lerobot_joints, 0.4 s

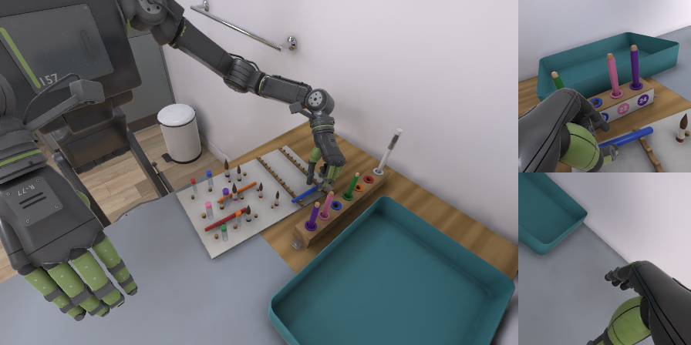R joints 73 34 -57 109 -132 99 -122, 524 -130 245, 0 0 -100, 100 0 0, 96, tips 15 -12 123, 21 106 124, 4 106 125, -13 107 122, -28 104 102. L joints 24 42 -9 74 83 -58 -19, 558 337 48, 7 -49 -87, -96 20 -19, 10, tips 15 -29 125, 15 -64 125, 6 -44 74, -10 -40 66, -22 -39 60. Torso joints 425. Base. Camera 769 -98 570, -48 49 -73, 70 71 2
{"right_j1.pos": 72.7, "right_j2.pos": 34.3, "right_j3.pos": -56.7, "right_j4.pos": 108.7, "right_j5.pos": -131.6, "right_j6.pos": 99.1, "right_j7.pos": -122.3, "right_grip.pos": 100, "right_thumb_x.pos": 14.9, "right_thumb_y.pos": -12.0, "right_thumb_z.pos": 123.1, "right_index_x.pos": 21.1, "right_index_y.pos": 105.6, "right_index_z.pos": 124.2, "right_middle_x.pos": 3.9, "right_middle_y.pos": 106.3, "right_middle_z.pos": 125.3, "right_ring_x.pos": -12.5, "right_ring_y.pos": 106.7, "right_ring_z.pos": 121.6, "right_little_x.pos": -28.2, "right_little_y.pos": 104.4, "right_little_z.pos": 102.2, "left_j1.pos": 23.9, "left_j2.pos": 42.3, "left_j3.pos": -9.0, "left_j4.pos": 74.3, "left_j5.pos": 83.3, "left_j6.pos": -57.8, "left_j7.pos": -18.9, "left_grip.pos": 10, "left_thumb_x.pos": 15.0, "left_thumb_y.pos": -29.3, "left_thumb_z.pos": 124.7, "left_index_x.pos": 15.0, "left_index_y.pos": -64.1, "left_index_z.pos": 125.4, "left_middle_x.pos": 6.3, "left_middle_y.pos": -43.6, "left_middle_z.pos": 74.2, "left_ring_x.pos": -10.0, "left_ring_y.pos": -40.2, "left_ring_z.pos": 66.2, "left_little_x.pos": -21.6, "left_little_y.pos": -38.9, "left_little_z.pos": 59.9, "t1.pos": 425.3, "forward.pos": 0.0, "left.pos": 0.0, "turn_left.pos": 0.0}

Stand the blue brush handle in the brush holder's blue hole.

{"right_j1.pos": 72.7, "right_j2.pos": 34.3, "right_j3.pos": -56.7, "right_j4.pos": 108.7, "right_j5.pos": -131.6, "right_j6.pos": 99.0, "right_j7.pos": -122.3, "right_grip.pos": 100, "right_thumb_x.pos": 14.9, "right_thumb_y.pos": -12.0, "right_thumb_z.pos": 123.1, "right_index_x.pos": 21.1, "right_index_y.pos": 105.6, "right_index_z.pos": 124.3, "right_middle_x.pos": 3.9, "right_middle_y.pos": 106.3, "right_middle_z.pos": 125.3, "right_ring_x.pos": -12.6, "right_ring_y.pos": 106.7, "right_ring_z.pos": 121.6, "right_little_x.pos": -28.2, "right_little_y.pos": 104.3, "right_little_z.pos": 102.2, "left_j1.pos": 23.3, "left_j2.pos": 40.8, "left_j3.pos": -9.0, "left_j4.pos": 71.8, "left_j5.pos": 83.4, "left_j6.pos": -56.3, "left_j7.pos": -21.6, "left_grip.pos": 0, "left_thumb_x.pos": 15.1, "left_thumb_y.pos": -37.8, "left_thumb_z.pos": 124.8, "left_index_x.pos": 16.0, "left_index_y.pos": -56.9, "left_index_z.pos": 125.6, "left_middle_x.pos": 6.2, "left_middle_y.pos": -43.6, "left_middle_z.pos": 74.7, "left_ring_x.pos": -10.0, "left_ring_y.pos": -40.0, "left_ring_z.pos": 66.6, "left_little_x.pos": -21.4, "left_little_y.pos": -38.9, "left_little_z.pos": 60.0, "t1.pos": 425.3, "forward.pos": -0.1, "left.pos": 0.1, "turn_left.pos": 0.0}
